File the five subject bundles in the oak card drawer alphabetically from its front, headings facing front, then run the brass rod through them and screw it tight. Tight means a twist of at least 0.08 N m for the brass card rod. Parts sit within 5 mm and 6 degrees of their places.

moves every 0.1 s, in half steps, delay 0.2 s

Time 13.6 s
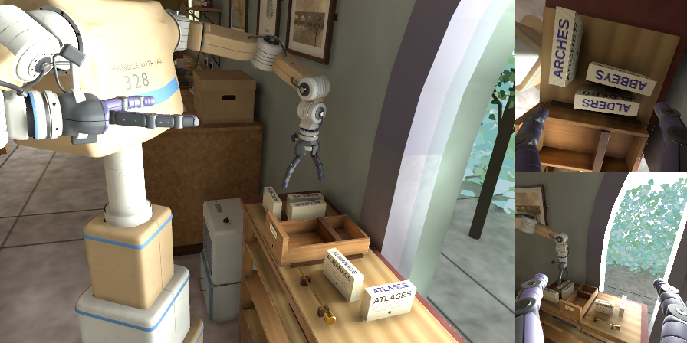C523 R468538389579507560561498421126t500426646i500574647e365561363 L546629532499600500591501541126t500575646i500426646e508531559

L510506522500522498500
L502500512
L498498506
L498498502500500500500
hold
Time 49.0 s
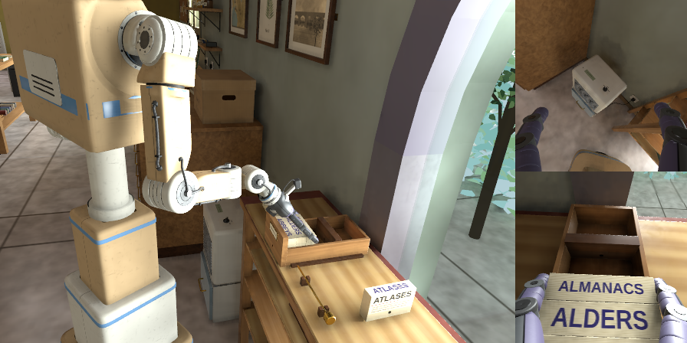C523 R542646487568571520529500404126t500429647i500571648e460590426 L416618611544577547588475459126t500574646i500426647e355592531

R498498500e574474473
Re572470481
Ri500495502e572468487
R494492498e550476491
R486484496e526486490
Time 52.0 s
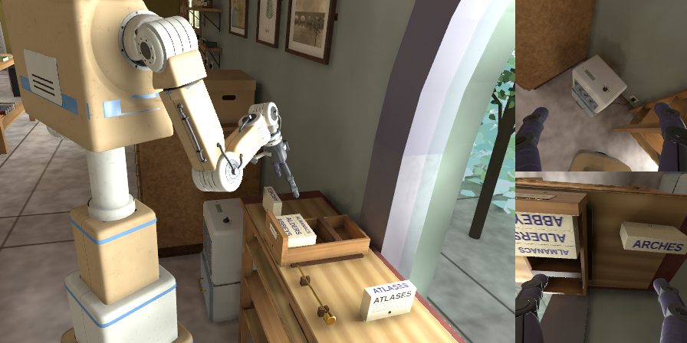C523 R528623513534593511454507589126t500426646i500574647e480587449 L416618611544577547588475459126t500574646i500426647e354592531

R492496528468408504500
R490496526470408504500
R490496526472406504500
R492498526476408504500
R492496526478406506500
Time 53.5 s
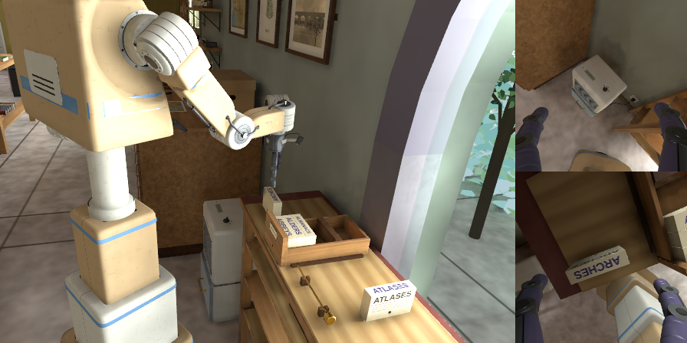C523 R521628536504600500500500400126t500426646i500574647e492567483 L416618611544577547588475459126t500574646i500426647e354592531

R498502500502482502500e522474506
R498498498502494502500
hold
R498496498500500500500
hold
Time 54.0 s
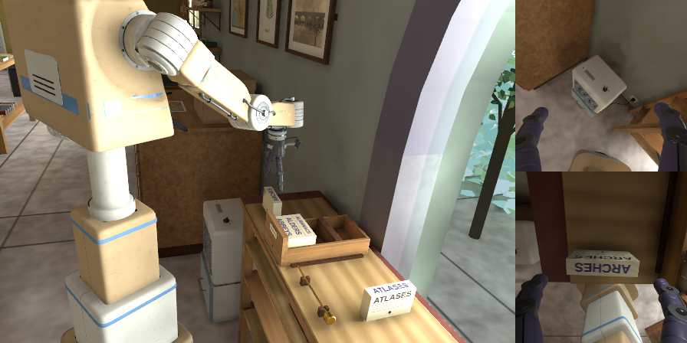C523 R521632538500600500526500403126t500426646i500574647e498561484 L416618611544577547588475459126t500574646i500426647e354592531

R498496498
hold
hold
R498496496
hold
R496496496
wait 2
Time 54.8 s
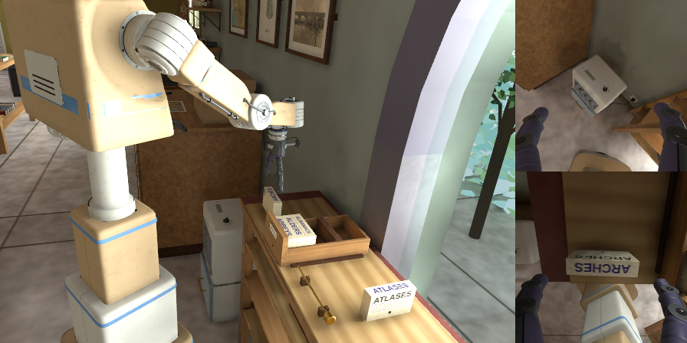C523 R521632538500600500526500403126t500426646i500574647e498561484 L416618611544577547588475459126t500574646i500426647e354592531

R498508496
R498520494
R496540494e504498498
R496552496e504490506
R498550496e502488510
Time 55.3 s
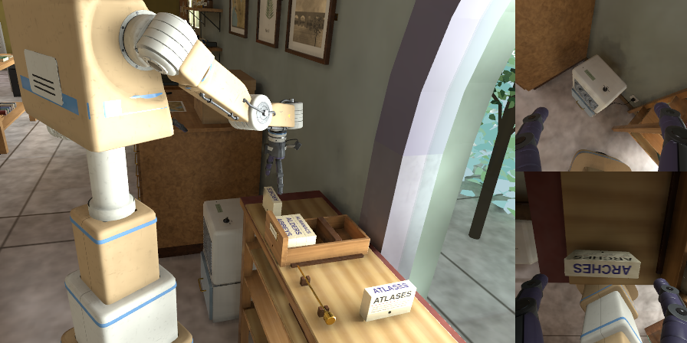C523 R520636538500600500526500403126t500426646i500574647e498561484 L416618611544577547588475459126t500574646i500426647e354592531

R498540498e500478520
R498524498e500474524
R500510496e498476522
R498502496
hold
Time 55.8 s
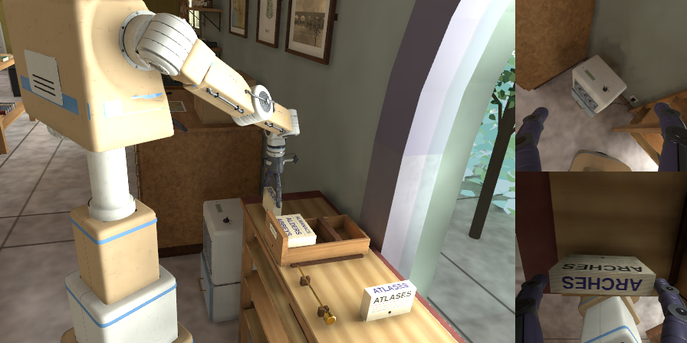C523 R520647537500600499525499403126t500426646i500574647e498556488 L416618611544577547588475459126t500574646i500426647e354592531

hold
hold
Rt500505500i500490500
hold
Rt500505500i500498500
Rt500504502i500496502
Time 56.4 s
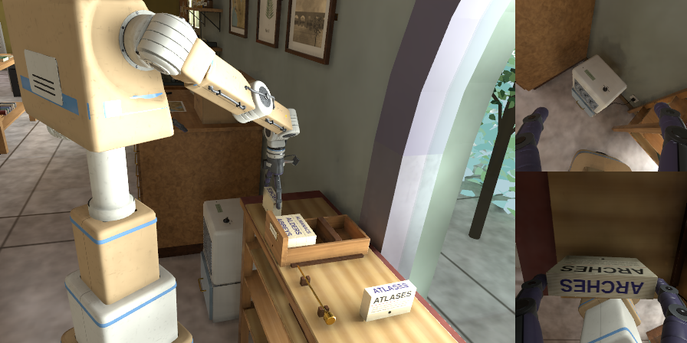C523 R520648537500600500526500403123t500429646i500568647e498556488 L416618611544577547588475459126t500574646i500426647e354592531

Rt500514504i500480505
R498494496t500523505i500462504
R498488496t500526504i500458503
R498476496500502500500i500458502
R496462498500510500500t500526503
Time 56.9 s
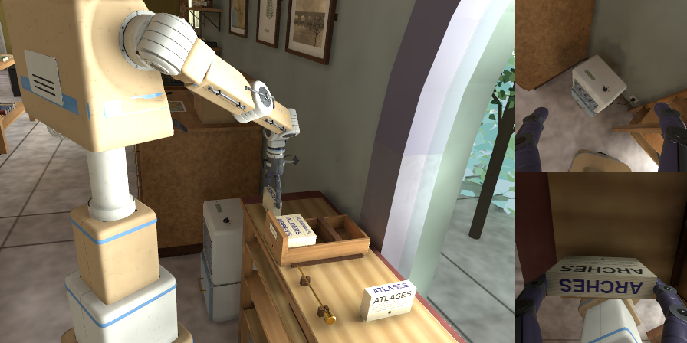C523 R520647537500600500525500403120t500431647i500567647e498556488 L416618611544577547588475459126t500574646i500426647e354592531

R496454498500524500500
R494454500500546500500i500459502
R492462502500570500500
R490470504500586502500
R488474504500594502500
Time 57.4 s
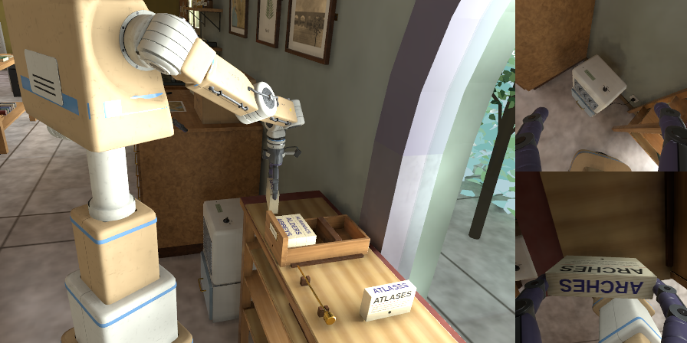C523 R520638538501600500492500400119t500432647i500567647e500556486 L416618611544577547588475459126t500574646i500426647e354592531

R488474504498600500500e488510502
R490472504498600500500
R490472506500600500500
R490474506500600500500
R490474504500600500500
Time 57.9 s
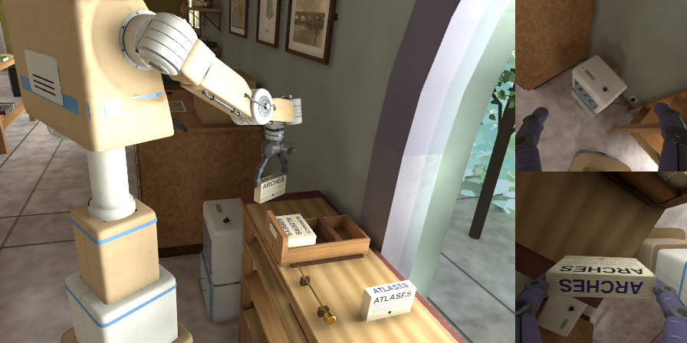C523 R518631540500600500417500444119t500432647i500567647e497559486 L416618611544577547588475459126t500574646i500426647e354592531

R488474504500600500500e474518506
R490472506500600500500e468520506
R490472506498598500500e468518506
R490472506498598500500e470516506
R490474504500598500500e472514506
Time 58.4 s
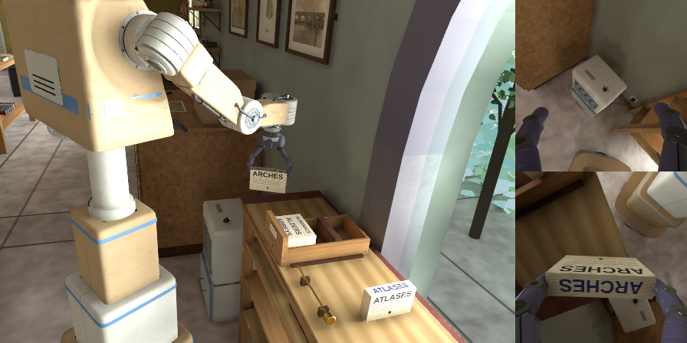C523 R516625543500600500406500535119t500432647i500567647e489564487 L416618611544577547588475459126t500574646i500426647e354591531

R490474504500594500500
R492476504500584500500
R494480504500568498500
R496486502500544498500
R496492500500522500500
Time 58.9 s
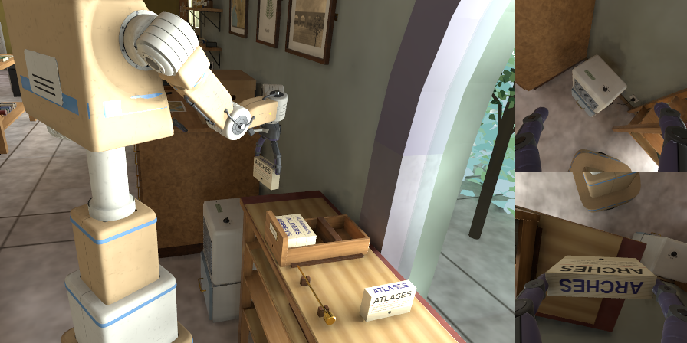C523 R514620544500600500460500592119t500432647i500567647e483568488 L416618611544577547588475459126t500574646i500426647e354592531

R498494498500508500500
hold
hold
hold
B499498500
B498490500
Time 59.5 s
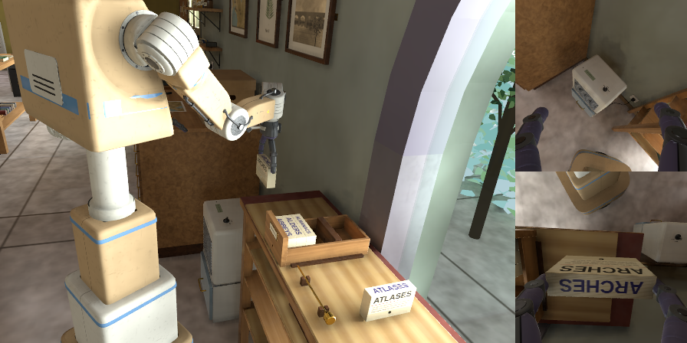C523 R514619545500600500470500595119t500432647i500567647e482568488 L416618611544577547588475459126t500574646i500426647e354592531

B496480499
B493470499
B491461499
R500496492 B490453498
B488447498
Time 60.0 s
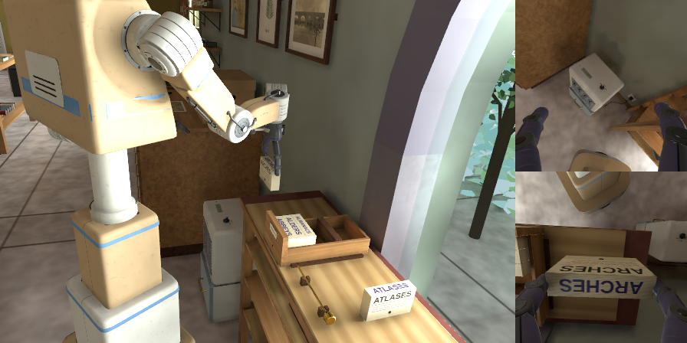C523 R519619536500600500470500595119t500432647i500567647e490568477 L422618603544577547588475459126t500574646i500426647e361592520

B487444498
B487443498
B488443498
B488445498
B490453498
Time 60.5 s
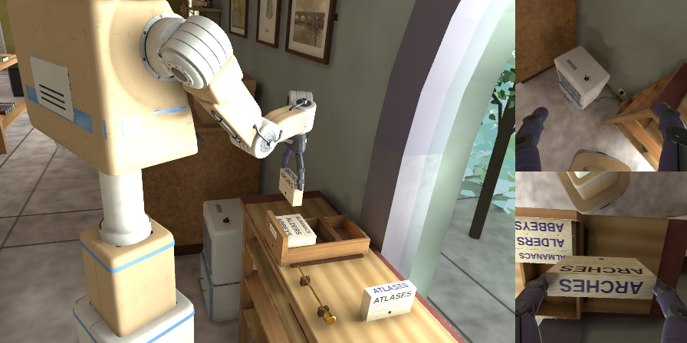C523 R536619511500600500471500596119t500432647i500567647e507568452 L440618578544577547587475459126t500574646i500426647e379592496

B491459499
B493469499
B495478499
B498489499
hold
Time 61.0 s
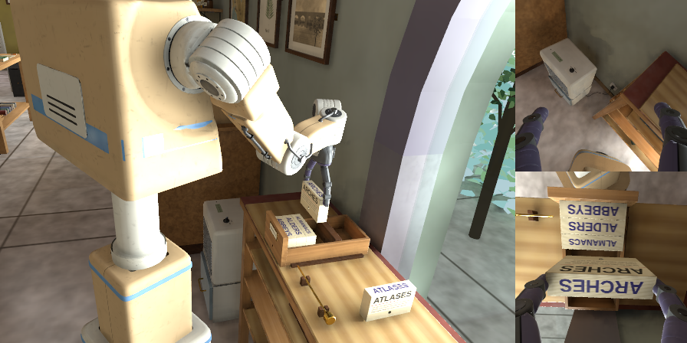C523 R550619491500600500471500596119t500432647i500567647e518568435 L454618559544577547587475458126t500574646i500426647e391592479

hold
hold
hold
hold
hold
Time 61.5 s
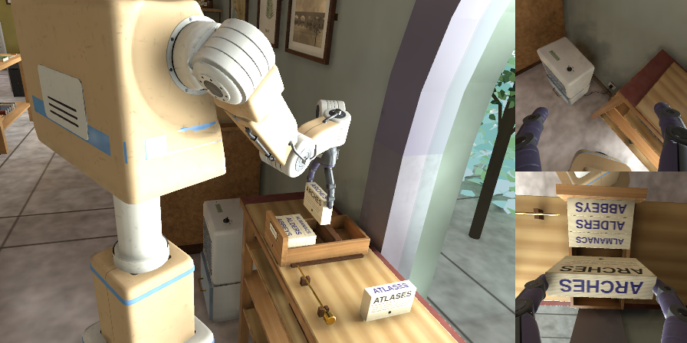C523 R551619490500600500471500596119t500432647i500567647e519568434 L454618559545577546587475458126t500574646i500426647e391592479

hold
hold
R498508494502500500500
R498522492506500502500
R498532488510500502500
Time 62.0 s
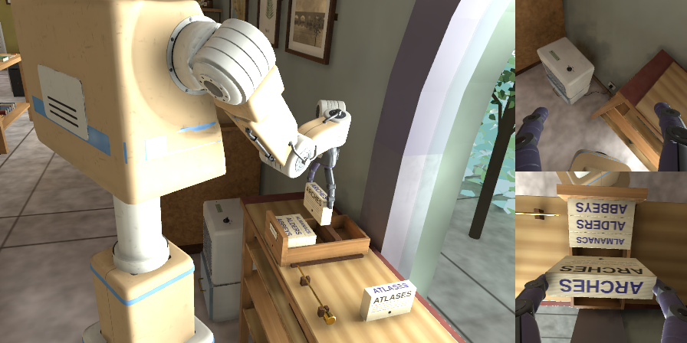C523 R551619490500600500471500596119t500432647i500567647e519569434 L454618558545577546587475458126t500574646i500426647e391592479

R496538486510500502500
R492532488508500502500
R490522490506500502500
R492518492504500500500
R496516494
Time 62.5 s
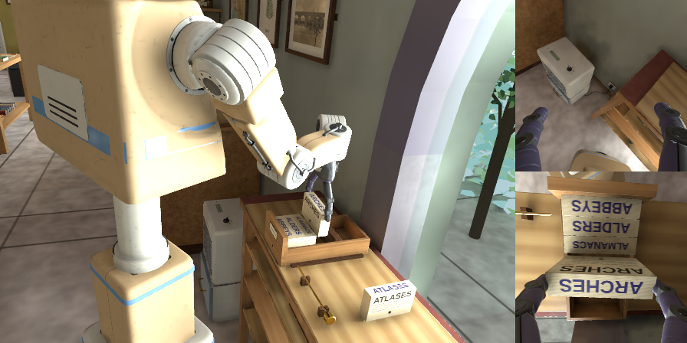C523 R550629488498600507471492596119t500432647i500567647e517574428 L454618558545577546587475458126t500574646i500426647e391592479

R498516494
R498514496
R498516498498500500500
R496518502496500498500
R496524504492500498500
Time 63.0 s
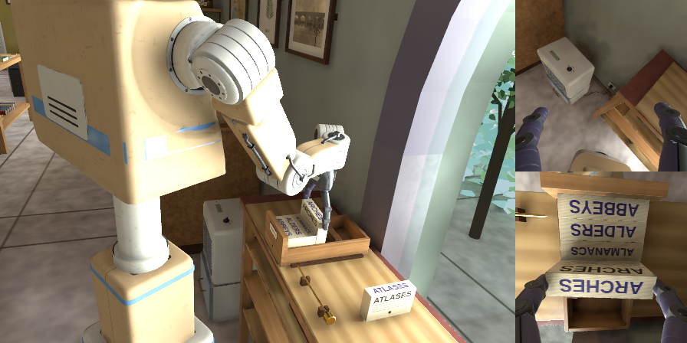C523 R549634487498600508471492595119t500432647i500567647e518575426 L454618558545577546587475458126t500574646i500426647e391592479

R496530506488500496500
R498532504
R498530500498500498500
R498520498
R500510496
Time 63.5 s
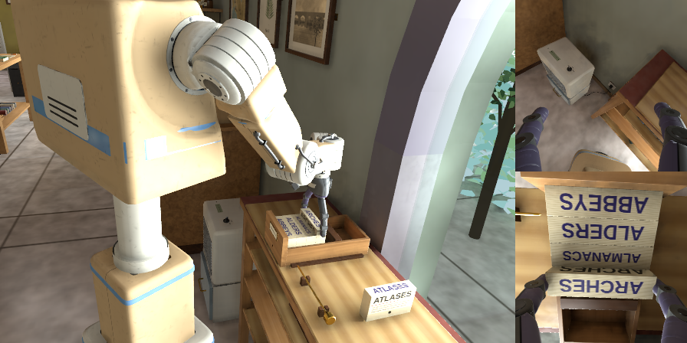C523 R549643489500600501471499596119t500432647i500567647e522570429 L454618559545577546587475458126t500574646i500426647e391592479

hold
hold
hold
Rt500519504i500469504
R498500496500500500500t500506502i500490503
Rt500499500i500501500
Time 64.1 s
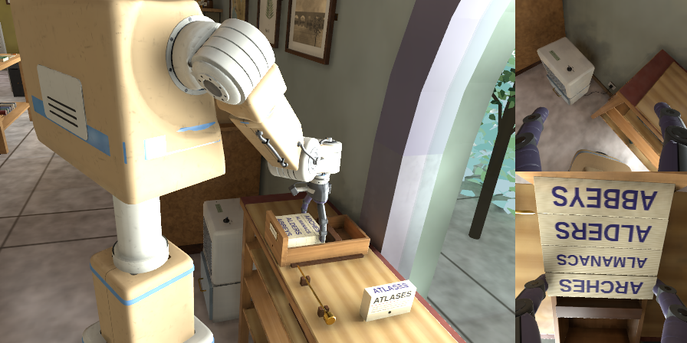C523 R549646489500600500471500596121t500431646i500568647e523570429 L454618558545577546587475458126t500574646i500426647e391592479

Rt500497500i500503500
Rt500496500i500503500
hold
Ri500500501
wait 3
R498484498
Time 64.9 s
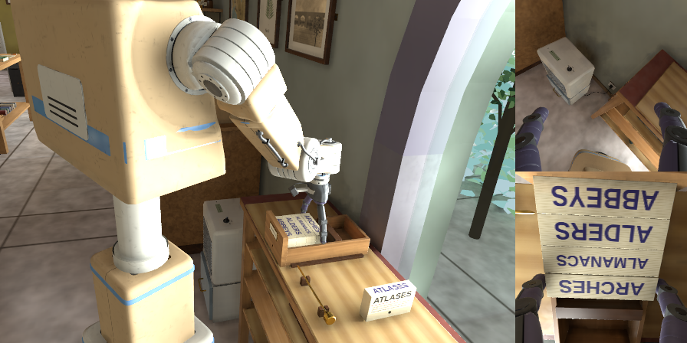C523 R549646489500600501471500596126t500426646i500572647e523570429 L454618558545577546587475458126t500574646i500426647e391592479

R498472498
R500464496500502500500t500499500
R502460490502504502500i500501499
R510468474506514504500i500502499
R523482454512524506500
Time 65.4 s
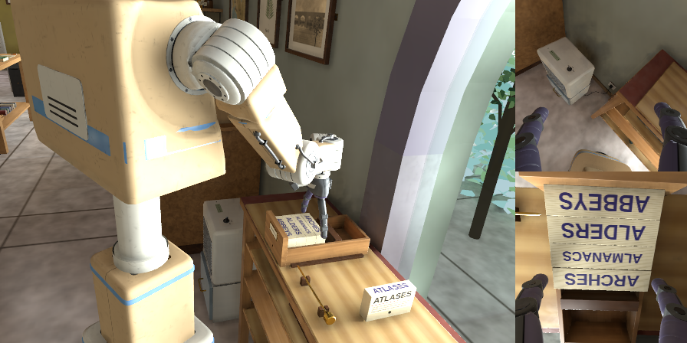C523 R549639488500600501473499596126t500425646i500572648e521572428 L454618558545577546587475458126t500574646i500426647e391592479

R535490429516538508500
R545492409520548512500
R551492399522552516500
R553492399522554518500
R556492395520556520500
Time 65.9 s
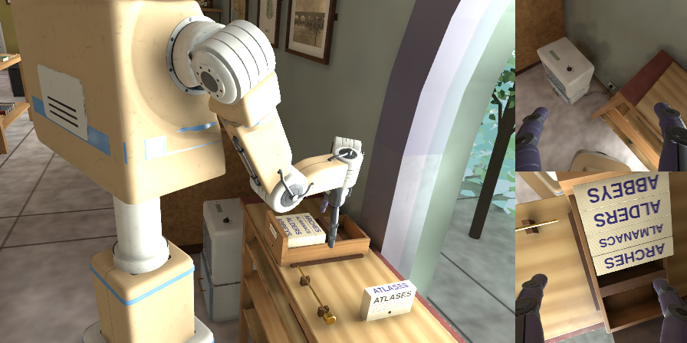C523 R559636470494598519508482598126t500425646i500573647e512582418 L454618558545577546587475458126t500574646i500426647e391592479

R554492397520554524500
R551492399520552526500
R552494397518552528500
R551492399516550532500
R551492401515548534500
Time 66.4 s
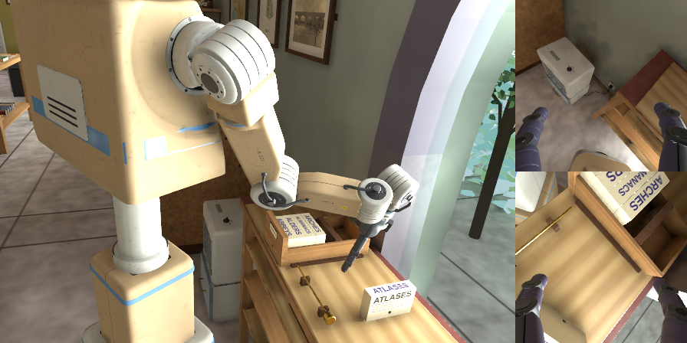C523 R573635443487590542559473576126t500425646i500573647e516579420 L454618558545577546587475458126t500574646i500426647e391592479

R553490401515548536500
R551490401515544538500
R545490409513540536500
R539490423512532530500
R527492446508522522500
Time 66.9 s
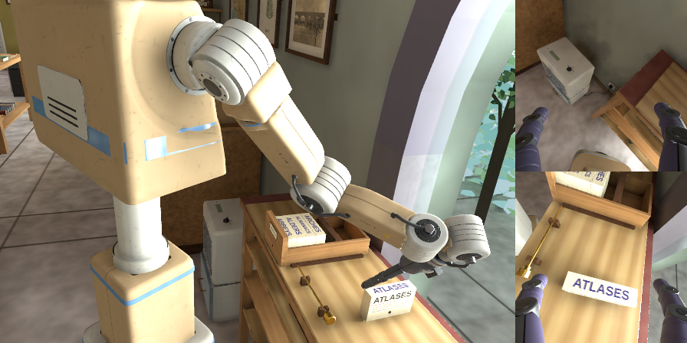C523 R587633417480576562591490541126t500425646i500573647e537574404 L455618558545577546587475458126t500574646i500426647e391592479

R514494466504514514500
R504496486500508506500
R500496496
hold
R496496500
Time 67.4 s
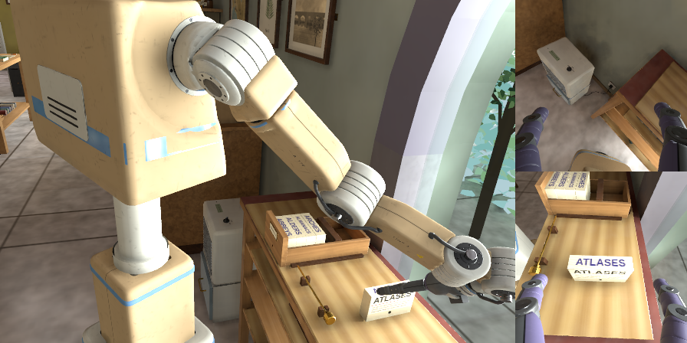C523 R591632409479570568596500529126t500425646i500573647e543571393 L455618558544577546587475458126t500574646i500426647e392592479

hold
hold
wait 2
R496496502
hold
R496496502
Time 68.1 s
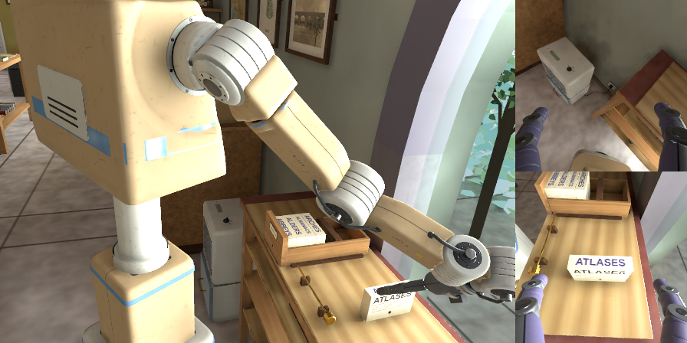C523 R591632409479571568596500530126t500425646i500573647e543571393 L455618558544577546587475458126t500574646i500426647e391592479

hold
hold
hold
R496496502500492492500
R496496504500484484500
R494494506498470470500
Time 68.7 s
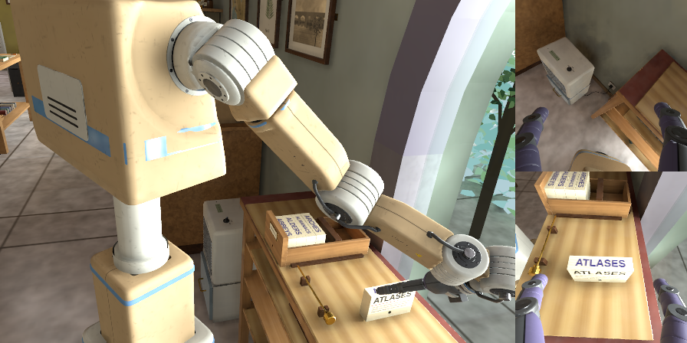C523 R591632410479571567595498532126t500425646i500573647e543571393 L455618558544577546587475458126t500574646i500426647e391592479

R494494510499454456500
R492494514497438446500
R492496516495430442500
R492496516495424440500
R492494516495422444500
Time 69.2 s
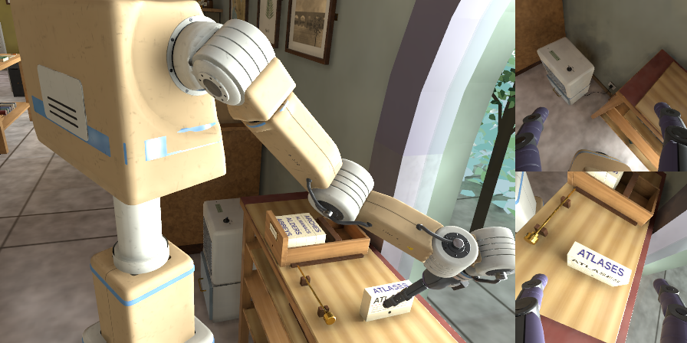C523 R590632412482581555563466570126t500425646i500573647e539573400 L455618558544577546587475458126t500574646i500426647e391592479

R492494516493418448500
R492496516493418452500
R490496516493416456500
R490496516491414460500
R492496516489412462500
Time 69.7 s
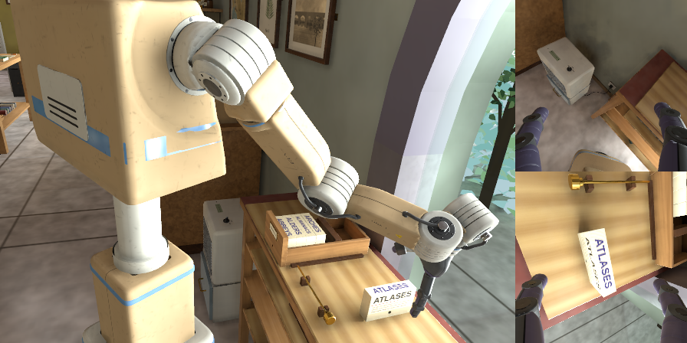C523 R589632416488592538479460589126t500425646i500573647e536574406 L455618558544577546587475458126t500574646i500426647e391592479

R492496516487410466500e484510508
R492494516486410470500e478512506
R490494516486410474500e480512504
R492496516484408476500e484512498
R492496516482408480500e490510496
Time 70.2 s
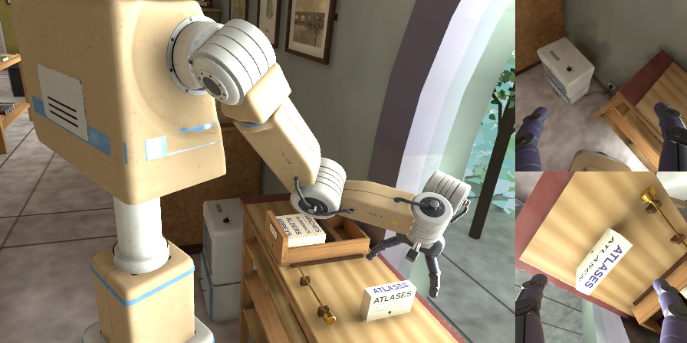C523 R588632420494598518411487543126t500425646i500573647e531577408 L455618558544577546587475458126t500574646i500426647e391591479

R492496514484416486500e494506494
R494496510486430490500e498504494
R494498508490448494500e498504494
R494496504494470498500
R496496500496486498500
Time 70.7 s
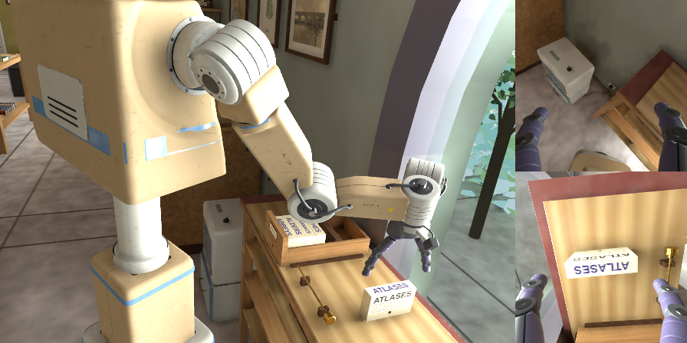C523 R587632423500600501403500475126t500425646i500573647e529579407 L455618558544577546587475458126t500574646i500426647e391592479

R498496500
hold
hold
hold
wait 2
R498496498
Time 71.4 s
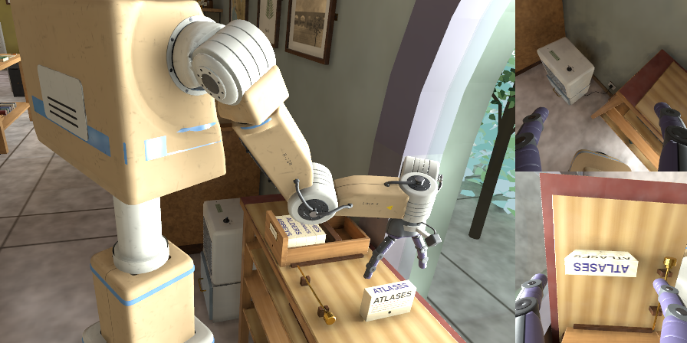C523 R587632423500600500405500469126t500425646i500573647e529579407 L455618558544577546587475458126t500574646i500426647e391592479

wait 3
R498508500502500500500
R498522500502500502500
R498538500
R496552500
R496550498
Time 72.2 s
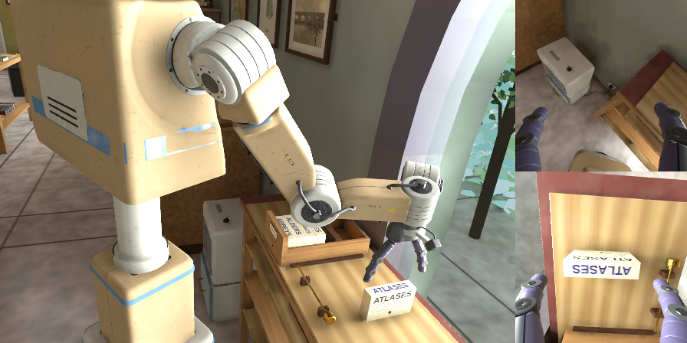C523 R587637423499600500405499469126t500425646i500573647e531579402 L455618558544577546587475458126t500574646i500426647e391592479

R496542498
R498526498
R498512500
hold
hold
